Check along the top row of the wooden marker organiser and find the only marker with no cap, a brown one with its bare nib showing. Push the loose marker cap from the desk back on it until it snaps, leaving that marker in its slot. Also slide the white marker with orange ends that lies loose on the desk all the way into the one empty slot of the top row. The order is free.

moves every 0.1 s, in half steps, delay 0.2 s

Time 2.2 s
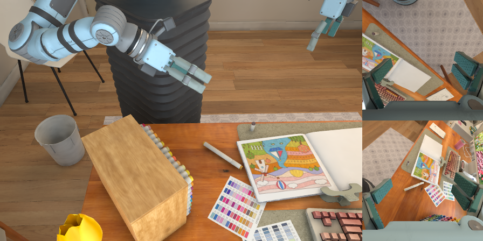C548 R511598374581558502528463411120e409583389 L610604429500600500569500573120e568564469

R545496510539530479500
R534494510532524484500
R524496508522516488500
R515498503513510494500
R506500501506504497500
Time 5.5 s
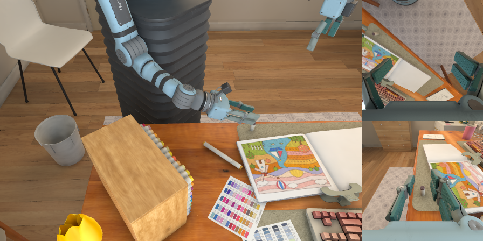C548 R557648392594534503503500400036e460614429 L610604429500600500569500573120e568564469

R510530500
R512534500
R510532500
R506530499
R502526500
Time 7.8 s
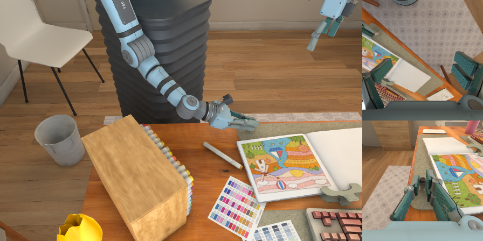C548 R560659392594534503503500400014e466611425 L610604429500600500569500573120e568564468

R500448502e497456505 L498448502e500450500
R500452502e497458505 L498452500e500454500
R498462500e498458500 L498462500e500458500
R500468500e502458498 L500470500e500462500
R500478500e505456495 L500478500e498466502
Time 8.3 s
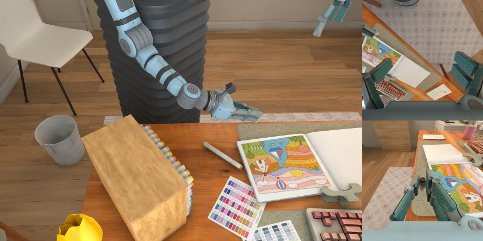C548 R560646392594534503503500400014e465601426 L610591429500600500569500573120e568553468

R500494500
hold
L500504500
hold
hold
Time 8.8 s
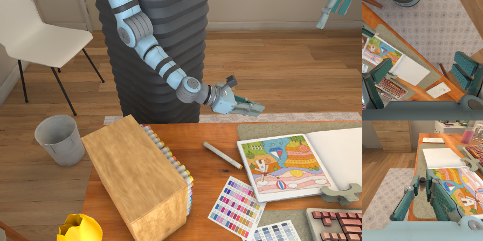C548 R560641392594534503503500400014e466593424 L609587429500600500569500573120e568547469

R487498496493502505500
R472494491486504511500
R452486484477506518500
R435480479468508524500
R426478475465510529500
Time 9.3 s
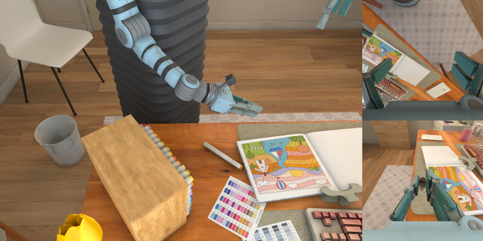C548 R557641391592539500502495400014e463595427 L610587429500600500569500573120e568547468

R424478475463510529500
R424480473463510531500
R424480471464508535500
R424480471466508539500
R422480472469506540500
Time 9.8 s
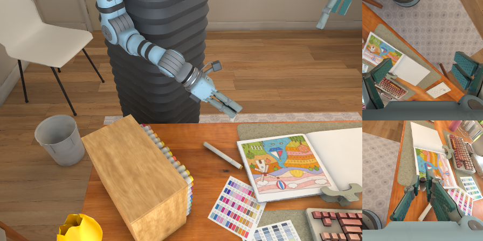C548 R538634384578558477499464407014e449598438 L610587429500600500569500573120e568546468

R420478472469506542500
R422478472469506542500
R422480472471506544500
R420480472474504547500
R422478473478504547500
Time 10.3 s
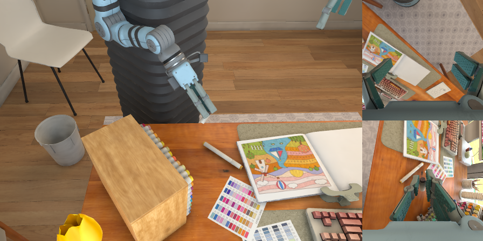C548 R517628377554571455513440421014e443598443 L610587429500600500569500573120e568547468

R422478473480504548500
R422480473481504550500
R424480475482504548500
R442484482486502537500
R461490489491502526500
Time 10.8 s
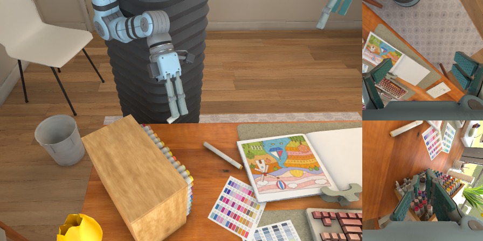C548 R495621370521576439538436433014e443598444 L610587429500600500569500573120e568547468

R481498493495502515500
hold
hold
hold
R493502493
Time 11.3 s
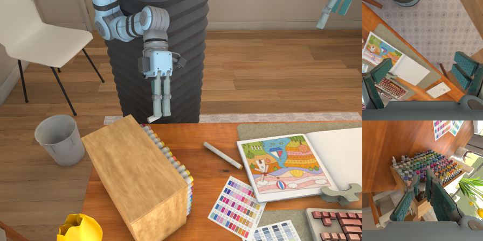C548 R486618367505574433549440437014e443598444 L610587429500600500569500573120e568547468

R484500489500498500500
R481500487
R481502487
R483504487
R488502488
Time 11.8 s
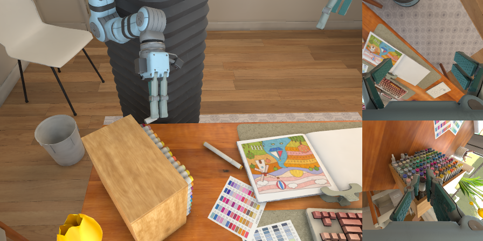C548 R484618365506574433550440438014e439598441 L610587429500600500569500573120e568547468

R490502492
R491502494
R493504495
R493504495
R495504497
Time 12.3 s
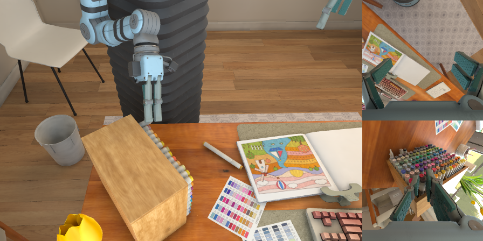C548 R480618362506574433550440438014e434598436 L610587429500600500569500573120e568547468

R495504497
hold
R495506497
R491506494
R488502492
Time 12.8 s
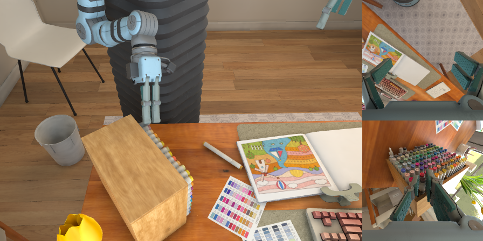C548 R479619361506574433550440438014e431597434 L610587429500600500569500573120e568547469

R491500494
R493500495
hold
hold
R500502500
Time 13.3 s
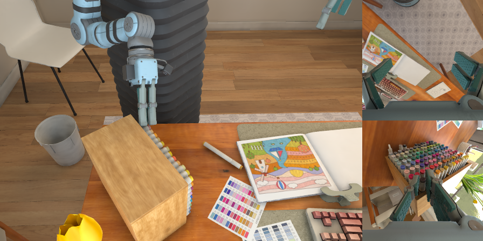C548 R477619359506574433550440438014e428596432 L609587429500600500569500573120e568547468

hold
R498502498500500500510
R498502500500500500508
hold
hold
hold
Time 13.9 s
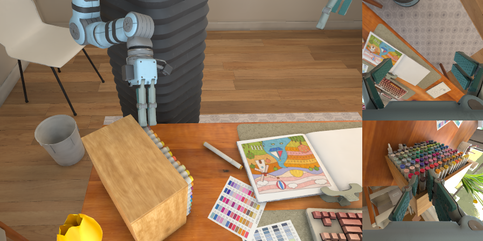C548 R477619359505574433550440438022e428596431 L610587429500600500569500573120e568547468

R500502500
hold
hold
hold
R498498502
R499494506
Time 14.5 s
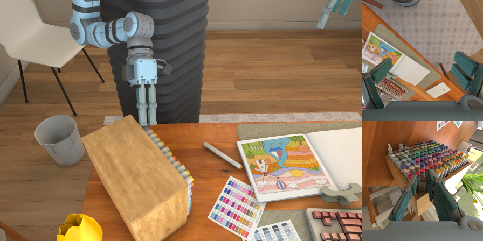C548 R477619359505574433550440438022e428596431 L610587429500600500569500573120e568547468

R507490517
R519490527500498500512
R532496533501492504500
R541506533502484510519
R543518527505472517500
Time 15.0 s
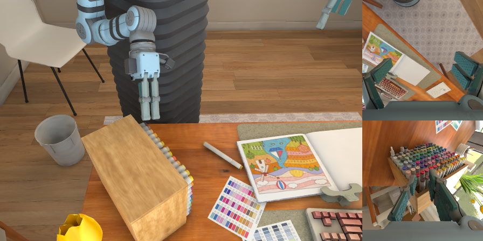C548 R479617363506574433551440438033e431597435 L609587429500600500569500573120e568547468

R539528515508464523500
R534536510509458525500
R532536510509456525500
R532536510509456525500
R532534510508456523500
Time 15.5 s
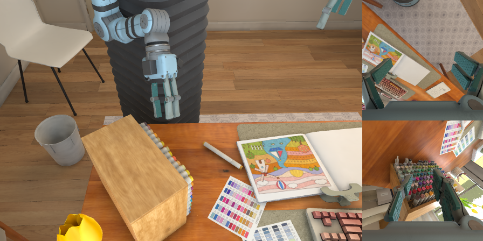C548 R490623369511579440577456455045e443599442 L610587429500600500569500573120e568547468

R533534512508456521500
R533534512506454519500
R534534510505452517500
R532534510505454517500
R532534510505454517500
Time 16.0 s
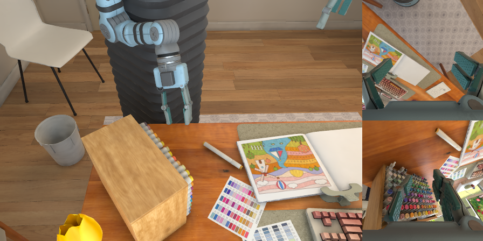C548 R499632372516586451597476490045e448598441 L610587429500600500569500573120e568547468

R532534510505452517500
R533534512505450515500
R533534512504452511500
R532534510502452510500
R532532510502450510500
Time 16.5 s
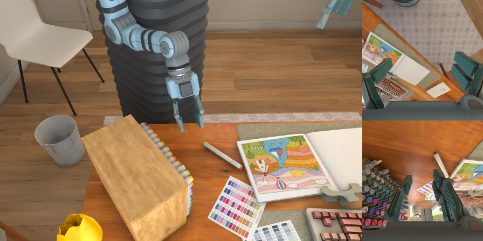C548 R508641375521591463594492533045e453598437 L610587429500600500569500573120e568547468

R532532510502450510500
R530532511502454510500
R524526508501464508500
R516518507501474506500
R509508503500486502500
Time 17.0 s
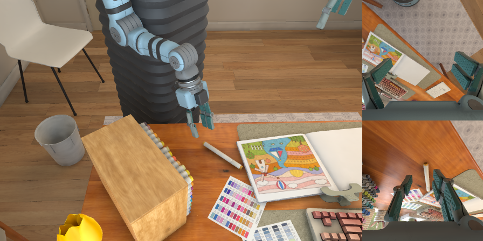C548 R517649377525593475572499570045e458597433 L610587429500600500569500573120e568547468

hold
hold
R498502500
hold
hold
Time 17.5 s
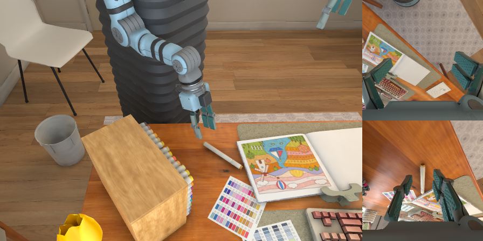C548 R518650378526594477565500576045e459596432 L610587429500600500569500573120e568547468

R504510497505500503489
R505520495508500509500
R509532492513500516500
R512540490518500521500
R512542490520500523500
R509536492518500521500
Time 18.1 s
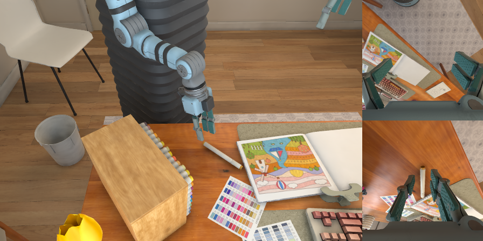C548 R519654377520596483565500576034e464595427 L610586429500600500569500573120e568547468

R505532495513500516500
R502524498510500510500
R498518500
R498512500503500504500
hold
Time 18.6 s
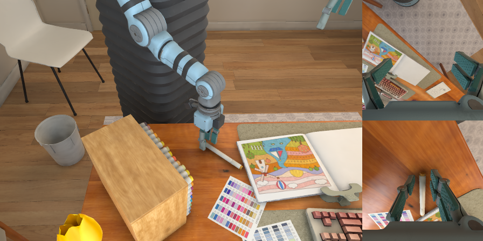C548 R522664375503600497565500576034e478585413 L610587429500600500569500573120e568547468

hold
hold
R500504500500500500466
hold
R500502500
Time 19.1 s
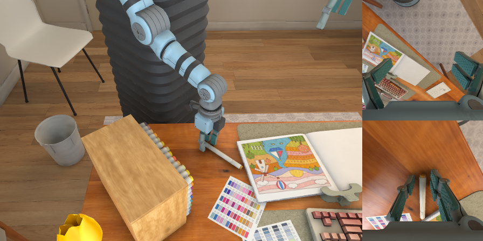C548 R522665375501600499565500576034e479583411 L610587429500600500569500573120e568547468

hold
hold
hold
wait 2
R500492500
R502480502500502500500
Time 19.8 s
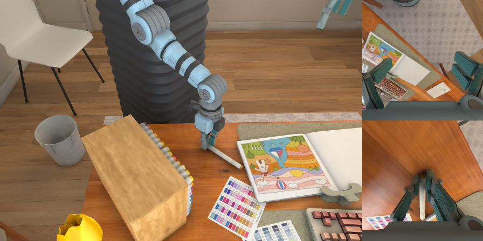C548 R522665375501600499565500576014e479583411 L610587429500600500569500573120e568547468

R499464504500510498500
R495452505497520496500
R489450508497532494500
R483450509497544492500
R481452509495548493500
